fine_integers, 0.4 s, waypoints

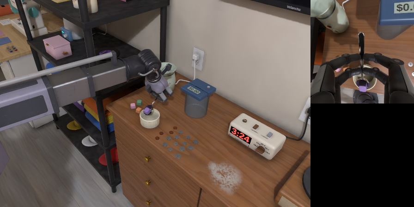R 541 -598 120, 42 -18 -89, -63 -76 -15, 4, tips 18 -10 130, 18 10 130, -18 8 130, -18 -10 131. Camera -356 -611 782, 78 3 -62, 4 -100 0
54131,-59764,11979,28372,-10858,7323,402,1840,-1048,13035,1842,954,13013,-1842,803,13008,-1842,-961,13063

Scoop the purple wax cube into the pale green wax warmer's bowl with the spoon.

54133,-59778,16688,28438,-10887,7022,0,1841,-738,12886,1842,377,12715,-1842,584,12908,-1842,-432,12699
